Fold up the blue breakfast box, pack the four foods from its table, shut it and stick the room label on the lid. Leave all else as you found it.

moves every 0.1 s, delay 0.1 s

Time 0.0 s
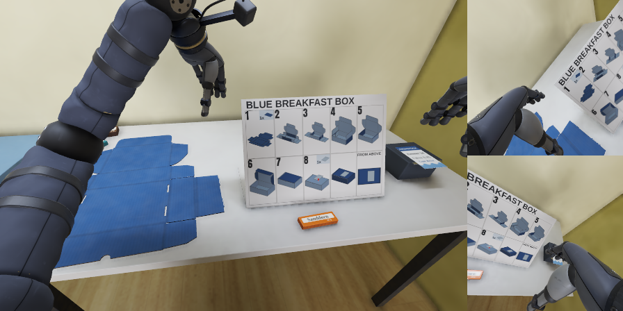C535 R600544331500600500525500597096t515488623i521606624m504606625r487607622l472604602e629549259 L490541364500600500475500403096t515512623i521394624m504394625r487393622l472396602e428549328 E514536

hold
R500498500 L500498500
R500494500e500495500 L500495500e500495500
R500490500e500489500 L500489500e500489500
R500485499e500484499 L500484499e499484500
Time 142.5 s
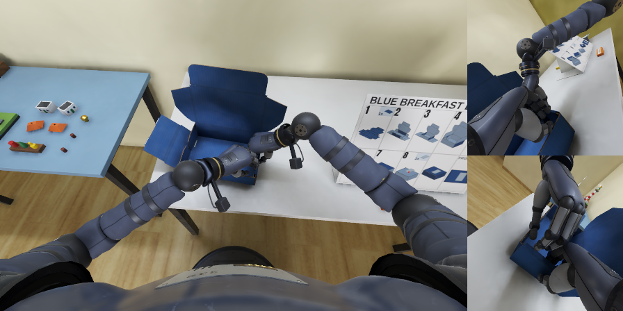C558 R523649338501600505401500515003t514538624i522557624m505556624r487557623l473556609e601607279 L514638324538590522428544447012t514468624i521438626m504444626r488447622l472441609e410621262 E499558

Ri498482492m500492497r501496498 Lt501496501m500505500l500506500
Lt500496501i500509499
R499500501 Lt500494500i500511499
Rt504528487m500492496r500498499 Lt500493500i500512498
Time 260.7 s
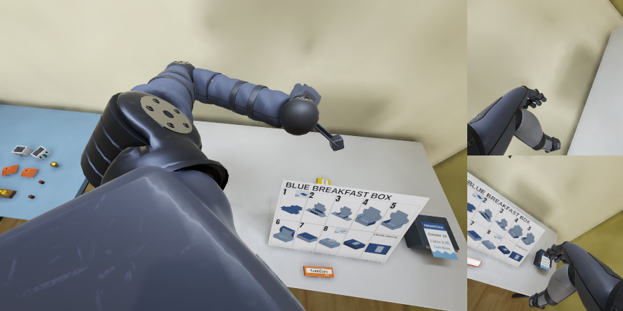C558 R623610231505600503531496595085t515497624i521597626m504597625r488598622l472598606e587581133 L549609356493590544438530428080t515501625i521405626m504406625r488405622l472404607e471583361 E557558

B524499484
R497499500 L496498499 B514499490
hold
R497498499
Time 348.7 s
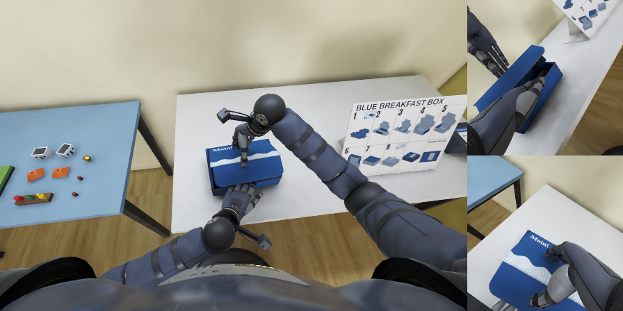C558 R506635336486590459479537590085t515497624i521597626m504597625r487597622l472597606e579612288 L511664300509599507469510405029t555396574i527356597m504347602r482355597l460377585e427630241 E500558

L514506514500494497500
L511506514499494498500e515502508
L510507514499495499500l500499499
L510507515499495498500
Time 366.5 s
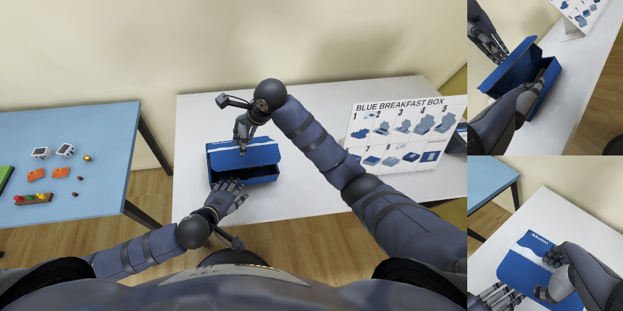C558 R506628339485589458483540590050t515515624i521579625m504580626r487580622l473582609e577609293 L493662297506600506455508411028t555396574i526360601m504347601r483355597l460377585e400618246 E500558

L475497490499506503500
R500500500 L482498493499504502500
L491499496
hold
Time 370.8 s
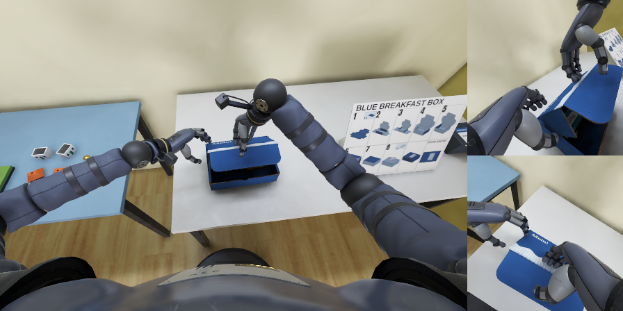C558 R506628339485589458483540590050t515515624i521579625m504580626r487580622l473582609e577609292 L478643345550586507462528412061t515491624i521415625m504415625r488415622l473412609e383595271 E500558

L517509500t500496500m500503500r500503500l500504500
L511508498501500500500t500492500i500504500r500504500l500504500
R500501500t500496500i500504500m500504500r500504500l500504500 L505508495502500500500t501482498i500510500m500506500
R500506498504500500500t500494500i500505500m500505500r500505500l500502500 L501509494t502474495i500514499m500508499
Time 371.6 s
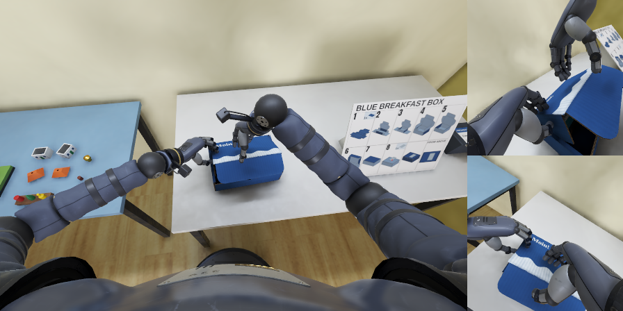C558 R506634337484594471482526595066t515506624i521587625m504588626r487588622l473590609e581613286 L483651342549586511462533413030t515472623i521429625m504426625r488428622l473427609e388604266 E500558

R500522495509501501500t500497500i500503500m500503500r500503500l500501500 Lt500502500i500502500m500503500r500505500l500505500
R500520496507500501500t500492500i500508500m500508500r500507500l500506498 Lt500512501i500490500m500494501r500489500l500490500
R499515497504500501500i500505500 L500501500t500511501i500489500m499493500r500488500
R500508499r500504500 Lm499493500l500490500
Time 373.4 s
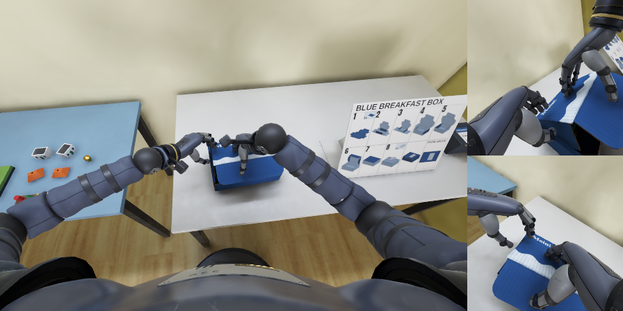C558 R506643336482597481482515597086t515496624i521597625m504598626r487597622l473595607e584616278 L481644348549587510455535418031t515476624i521431625m504431625r488431622l472426610e386598272 E500558

Re505498501 L502495524504514502500i500501500m500502500r500502500l500500499e499464542
Rm500499500 L501498519504511502500t500497500i500505500m500505500r500505500l500504499e501462539
R501500500501500500500 L498501517504507503500i500505500m500505500l500505500e504478525
R501500499 L498502514503507502500t500495500i500505500m500505500r500505500l500505500e508503508
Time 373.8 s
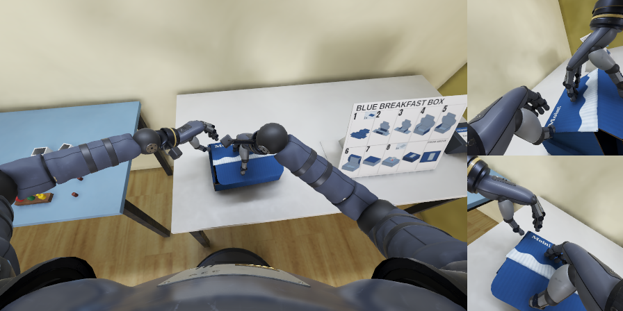C558 R507643336482597482481515597086t515496624i521597625m504597626r487597622l473595607e585616278 L481643355547588508443537427026t515474625i521434625m504434625r488435622l472430609e386584287 E500558

L501502511503508501500t500495500i500504500m500504500r500503500l500505500e511517500
R501500499 L502502513503509501500t500495500i500505500m500505500r500505500l500505500
R502500500500499500500 L503503522505514503500t500495500i500505500m500505500l500505500
L505505531507520504500t500495500i500505500m500505500r500506500l500505500
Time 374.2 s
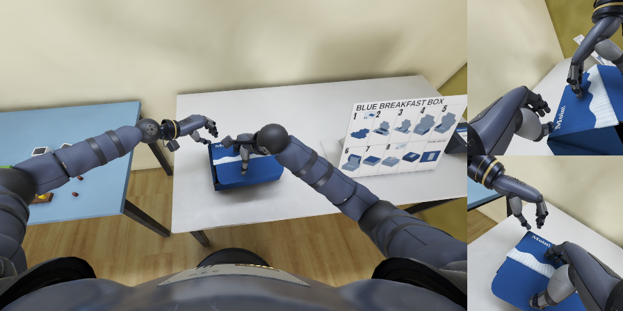C558 R507643336482597482481514597086t515496624i521597625m504597626r487597622l473595607e586616278 L482645363546589505431539439014t515468625i521439626m504439625r488440622l472437609e394592289 E500558

R503500501 L508511534508522503500t500495500i500505500m500505500r500506500l500505500
R503500500500499501500 L511516532508520503500t500495500i500506500m500505500r500506500l500505500
R502500499 L517525520506513503500t500495500i500506500m500505500r500505500l501505500
R502499499501499500500 L521533508503506502500t500495500i500506500m500506500l501505500
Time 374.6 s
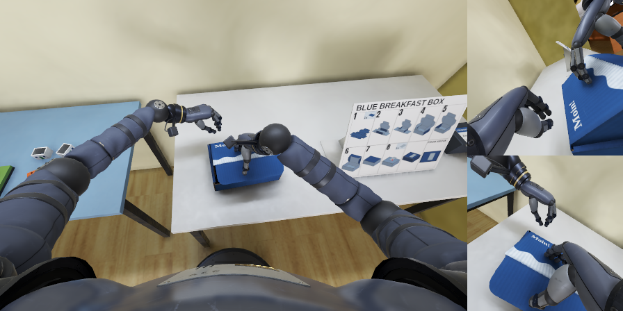C558 R508643336482597482479514597086t515496624i521597625m504597626r487597622l473595607e587615277 L487652375544590501416541465001t515462625i521446626m504446626r488447622l472443609e415598299 E500558

R502499499 L522538501501502501500t500495500l500504500
R502500500501500500500t500502500i500499500m500498500r500499500l500501499 L522537498t500491497i500507498m501503499
R501504501507500501500t500506501i500498501m500499500 L517527494t502481492i499511495m501505497l500501500
R500508502513500503500t500513501i500494501m500497500r500497500l499500500 L510514491t503475488i498514493m501507496
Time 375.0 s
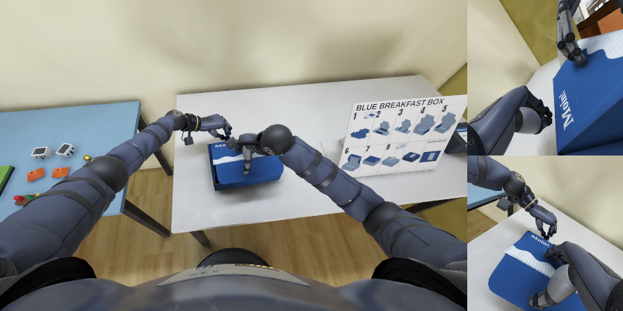C558 R509643336482597487479509597082t515499625i521596626m504596626r487596622l473593608e589616276 L497667374543590501415541467000t515457624i522449626m504450625r488449622l472447609e430603301 E500558

R499510503516500504500t501523501i500488501m500494500 L503505493t506462477i497522488m501510494
R499511505516500503500t501523500i500489500r500495500l499500500 Lt507462476i498524487m501511494
R499514506515500503500t500513500i500495500l500499500 Lt507464477m499511494
R499516507513500502500t500504499i500500499m500497500r500493500l500497501
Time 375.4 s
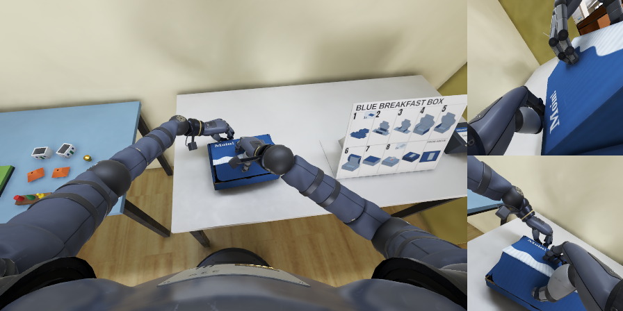C558 R508648339477597510479485597061t515511626i521585626m504590626r487591622l473590609e592619267 L498668373543590502415541467000t514451621i522448626m503452624r488449622l472447609e430604300 E500558

R500516504509500501500t500499499i500503499m500500499r500495500 Lt505476486i497519491m502506496
R500514500505500501500 Lt505474485i497520490m501507496
R501512497t499496499i500504499m499500500r500503500l499504499 Lt505473484i497521490m501508496
R501511496i500502500m500499501
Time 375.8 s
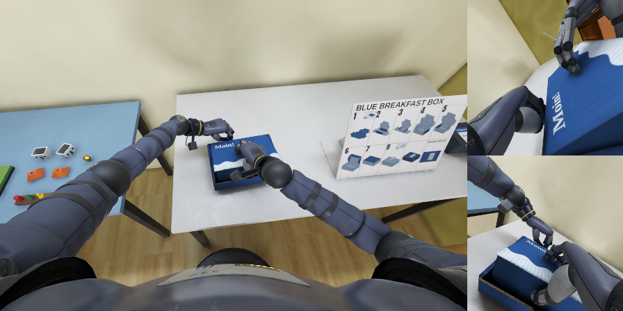C558 R508654339476595518478476595072t515503624i521588625m504591625r487589622l473588610e592621261 L498668373543590502415541467000t514451621i522448626m504451624r488449622l472447609e429604300 E500558

R501509497500501500500 Lt505474485i497520490m501507496
Rt499502500 Lt505476487i498520491
Rt500502501
Rt500503501 Lt505478488i497519492
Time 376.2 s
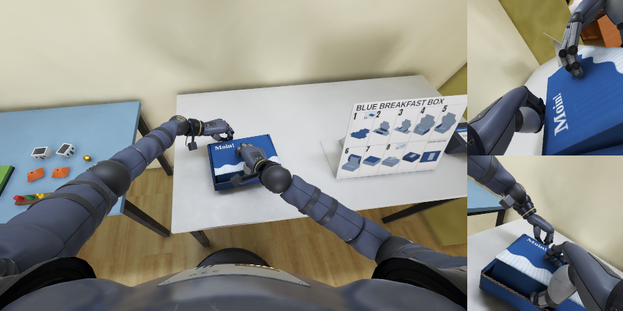C558 R509655338476595519479476595073t515502624i521589625m504591625r487590622l472591609e592621259 L497668373543590501415541467000t514450622i522448626m504451624r488449622l472447609e429604300 E500558

Rm499497500 Lt504480489i497518492m501506497
Rt500504500 Lt504481490i497517492
Lt504482491i498516493m501505498
Rt500504500m499496500 Lt504479489i498518492m501506497
Lt504478488m501507496
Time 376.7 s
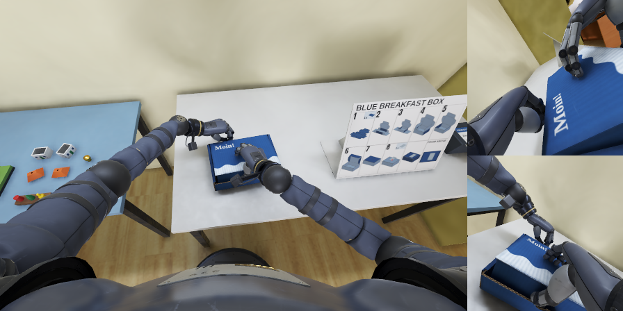C558 R509655338476595519479476595073t514501624i521589625m504590625r487590622l472591609e592621259 L498668373543590501415541467000t515449621i525450625m504451625r488449622l472447609e429604300 E500558

R501502501500500500500t501506501 Lt504481489i495514493m501507496
Rt501507501m500496500 Lt505480489i497515493
Lt505478488i498517492
Rt501508500 Lt505477487m501508496
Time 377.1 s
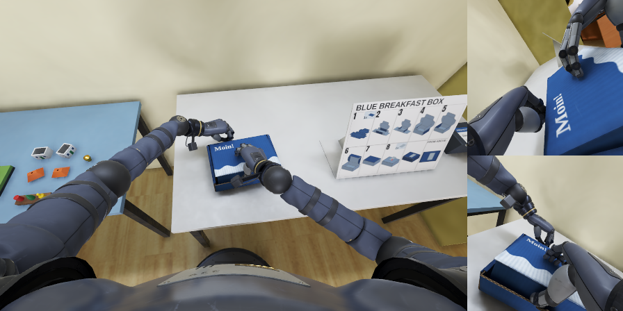C558 R509656338475595519478475594073t515501624i521589625m504590625r487590622l472591609e592621259 L498668372543590501415541467000t514448621i523451625m504450625r488449622l472447609e429604300 E500558

Lt505480488i497516492
R500501501t500508500 Lt505481490i498515493m501508496
Rt500508500 Lt505482490
Rt500509500m499495500
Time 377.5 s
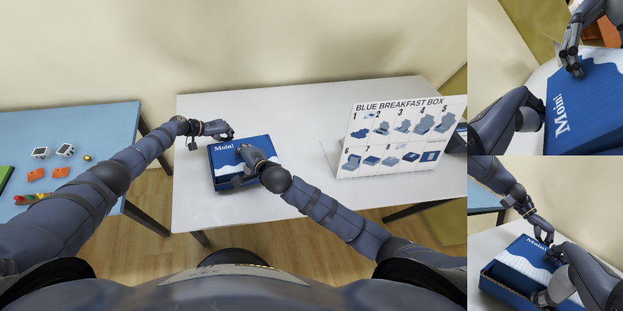C558 R509656338475595519479475594072t515502624i521589625m504590625r487590622l472591609e592621259 L497668373543590501415541467000t514447621i523451625m503450625r488449622l472447609e429604300 E500558

Lt504484491i497513494m502507496
Lt504484491
Rt500510501 Lt505482489i497514493m502508496
Lt505479487i497516492m501509495
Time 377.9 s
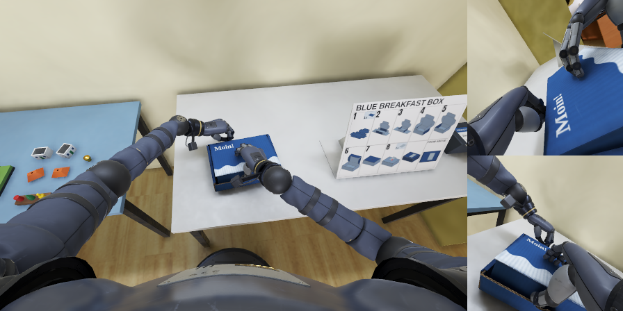C558 R509656338475595519479475594071t515503624i521589625m504590625r487590622l472591609e592621259 L498668372543590501415541467000t513447620i521451625m504449625r488449622l472447609e429604300 E500558

Lt506476485i498518491m501510495
Rt500510500 Lt506475484i498519490
Rm500494500 Lt506478486i498517491
hold
Rt500510500 Lt506477485i497518491
Lt506476484i497518490m501511494
Rt500511500 Lt506477485i497518491
Lt506481488i497515492m502509495
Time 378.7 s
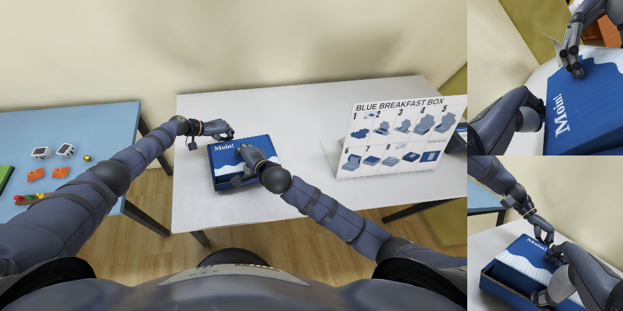C558 R509656338475595519479475594071t515504624i521589625m504590625r487590622l472591609e592621259 L498668372543590501415541467000t513445619i521453624m502451625r488449622l472447609e429604300 E500558

Rm499493500 Lt506482490i498514493m503508496
hold
Lt506480488i497515492
Lt505481488m502509495
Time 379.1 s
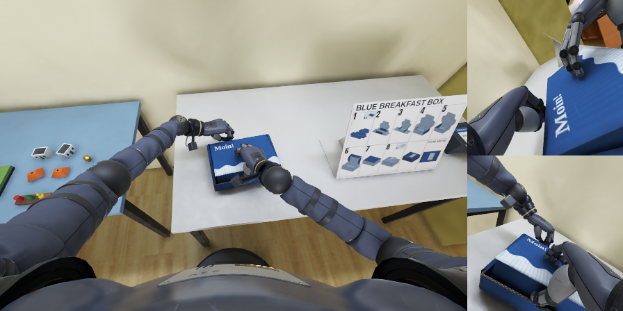C558 R509656338475595519479475594071t515504624i521589625m504590625r487590622l472591609e592621259 L498668372543590501415541467000t514444619i522453624m503450625r488449622l472447609e429604300 E500558

Rt500511500 Lt506481488
Rm500492500 Lt506478486i497517491m502510494
Rt500512500 Lt506477485i497518491m501511494
Lt506475483i497519490
Rt500511500i500501500m500493500r500501500l500501499 Lt505478486i497518491
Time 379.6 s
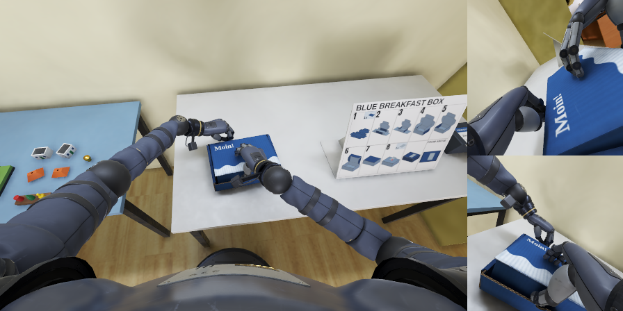C558 R509656338475595520479475594071t515504624i521589625m504590625r487590622l472591609e592621259 L498668372543590501415541467000t513443619i521453624m502451625r488449622l472447609e429604300 E500558

R505502501493500499500t500504501i500508500m500501500r500507500l500507497 Lt505490494i498511495m503505497
R512503501485498497500t500502501m500502500l500507497 Lt505490495
R513503501479498495500t500499501m499503500e509484531 Lt506487493i499513494m502506497
R507503501477499495500t500495500m499502500 Lt507479486i500519490m502511494
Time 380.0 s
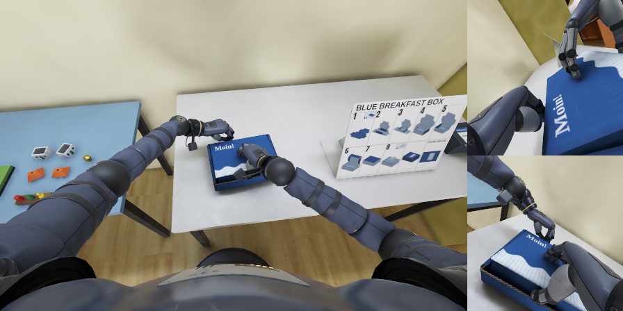C558 R512656337479598501476493597075t515505625i521597626m505594625r487597622l473596607e595617267 L498668372543590501415541467000t513444619i520452625m503450625r488449622l472447609e429604300 E500558

R502504501481500496500t500493500 Li499518490m502510494
R500507499489500498500t500493499m499501501 Lt506483489i498515492m502508495
R500507499495500499500 Lt507481487i498515492m503509495
Rm499502501 Lt507478485i498517491
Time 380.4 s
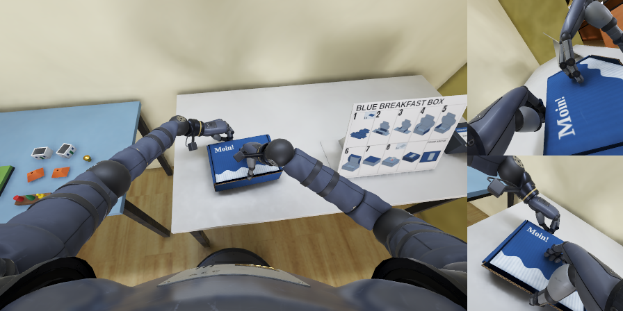C558 R513657338482597485476511597084t515497625i521597626m504595625r487598622l473596606e593615274 L498668373543590502415541467000t514443618i521455623m504450625r488449622l472447609e429604300 E500558

R500509498 Lt507477484m502511494
hold
Rm499503501
R502497498 L495496504500499500500t506480487i497515492m501509495e494495503
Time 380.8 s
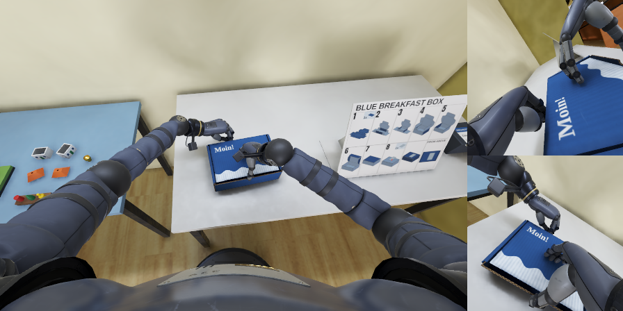C558 R513657338482597486476510597084t515497624i521597626m504595625r487597622l473596606e592615274 L498668373543590501415541467000t513442618i521455623m503451625r488449622l472447609e429604300 E500558

R504479498m499504501 L487489510500498500500t506481488e489492504
R513462501499497499500m500501500 L480478511500498500500t506484491i498513494m502507496
R526456500502494498500m501499500 L477467504t505489494i498510495m502505497
R538459499505492498500m501499499 L474462497500498501500t505492496i498509496m502504498
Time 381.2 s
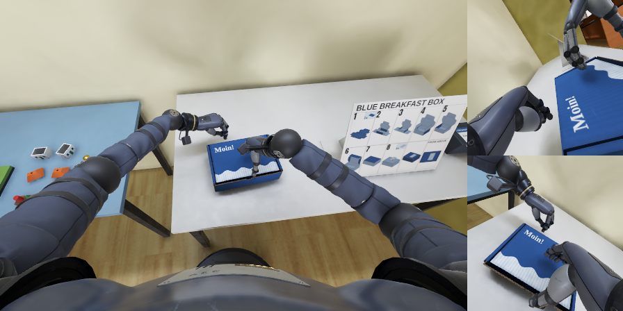C558 R519644337485598484472511595086t515497624i521597626m504598626r487597622l473597606e599610275 L490659375543590502416541465000t513442618i521453624m503452624r488449622l472447609e420600300 E500558

R545464498506489497500 L473462493500496501500t504501501i499503498m501500499l500499500
R547468498506488496500 L472466489500492502500t503519505i501490501m500492500r500493500l499492500e451482484
R547469499506489497500 L469471485500487504500t503522506i501491501m501493501r499492501l500494500
R546470499506489497500 L468476482500484505500t502524507i500487502m501490501r500497499l500493500
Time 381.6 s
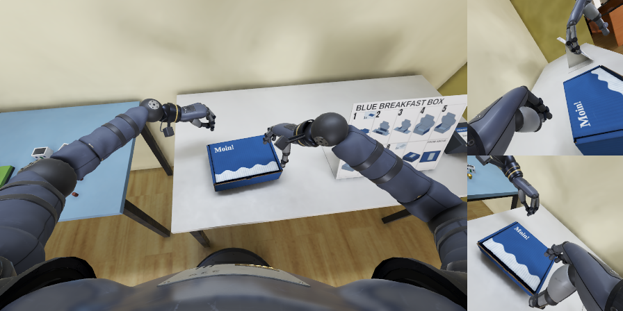C558 R540629336492599492457503590085t515497624i521597626m504597625r487597622l473597606e617596270 L476644372538592508419537454000t513443617i521453622m503449623r487443622l472441609e398592293 E500558

R544471498506489496500 L470480479500483505500t502529508i501483503m501489501r500491499l501492500
R541473499505490497500 L473483478500482505500t502525508i501485504m501490502r500495499l500495500
R536477499505492498500 L476485480500483504500t501534508i500478504m500487502r500490500l500490500
R534480499504493498500 L478486481500485504500t501534509i500480504r500491500l500492500
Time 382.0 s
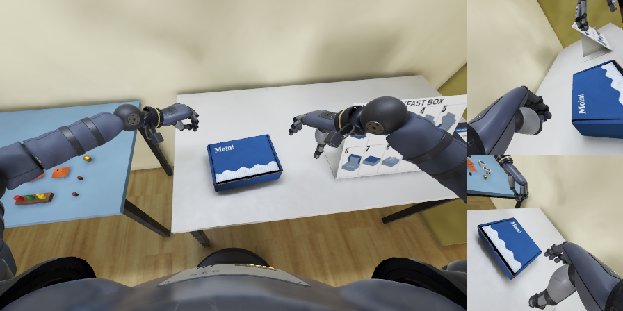C558 R560616336498600501443498582085t515497624i521597626m504597625r487597622l473597606e630581261 L462635362526595519433531433000t514444614i521452620m503445622r487434621l472431609e381578284 E500558

R530481500504493498500 L476486481500484505500t501529509i501482505m500488503r500497500l500498500
R524484500503494498500 L471484479500481505500t501537510i501474506m500485503r500493500l500494500
R516489499502496498500 L467483477500479506500t501531510i501479506m501487504r500500501l501500500
L466482477500478507500t501540510i501473506m500481504r500492500l500492500
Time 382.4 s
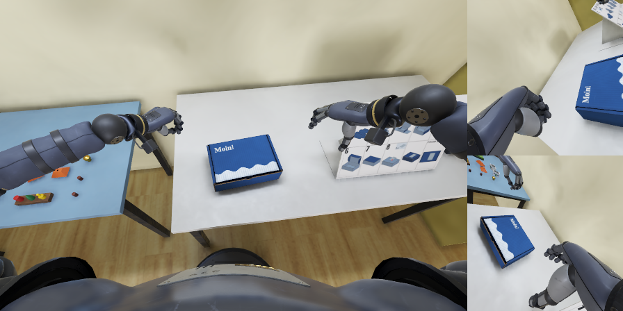C558 R569610336500600505437496577085t515497624i521597626m504597625r487597622l473597606e636570254 L450629354513596524449527418013t513464622i522437624m503434624r487428622l472426609e372576270 E500558

R502500500 L471483481500480506500t502512503i499493501m501496501r500502500l500502500
L479488487500486505500t501510500i499491500m500491500r500494500l500494500
L487494492500492503500t500512500i499488500m500488500r500489500l501492500
L495498497500496501500i500489500
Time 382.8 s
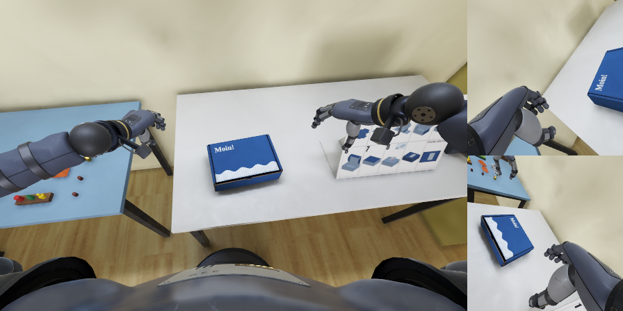C558 R570610336500600505437496577085t515497624i521597626m504597625r487597622l473597606e636569254 L440623347501596526467525409047t515484624i521422625m504422625r487421622l473420610e368573262 E500558

Lt500507500l500494500
hold
L500501500
B500500499
B500500495
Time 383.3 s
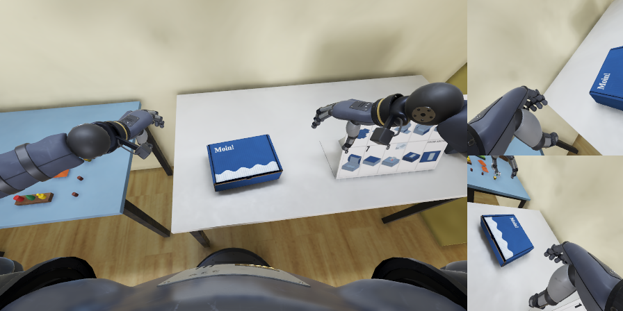C558 R570610336500600505437496577085t515497624i521597626m504597625r487597622l473597606e636569254 L440624347501596526468525409060t515491624i521416625m504416625r487415622l473414610e369573262 E500558

B500500488
B500500481
B500500475
L501499500 B500500469
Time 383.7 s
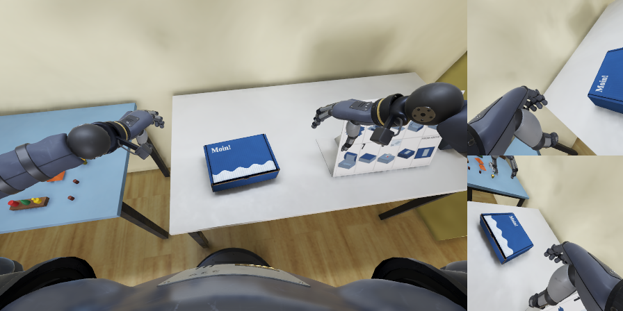C558 R570610336500600505437496577085t515497624i521597626m504597625r487597622l473597606e636570254 L440624347501597526468525409060t515491624i521416625m504416625r487415622l473414610e369573262 E500558

B500500463
R501500499 B500500458
L501500500 B500500453
B500500447
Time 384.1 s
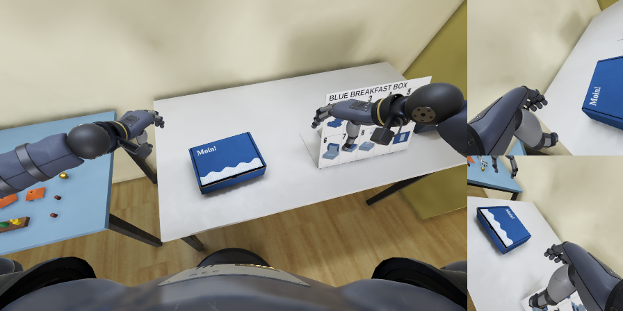C558 R570610336500600505437496577085t515497624i521597626m504597625r487597622l473597606e637569251 L440623347501597526468525409060t515491624i521416625m504416625r487415622l473414610e370573265 E500558

B500500442
B500500438
B500500434
B500500430
